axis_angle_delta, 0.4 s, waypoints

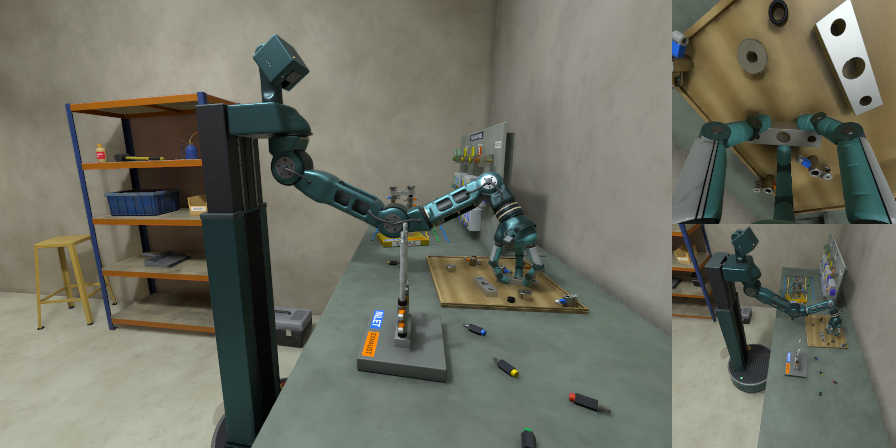R 693 -91 27, 10 0 -99, -57 82 -6, 36, tips 0 -26 152, 23 13 152, -23 13 152. Base. Camera 406 -932 342, -20 96 -20, 98 20 -3

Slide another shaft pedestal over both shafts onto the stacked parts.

position: 0.0 0.0 0.0; rotation: 0.36 0.92 -0.16 0.1; gripper: 4.8; thumb: 0.0 -0.7 0.0; index: 0.7 0.4 0.0; middle: -0.7 0.4 0.0
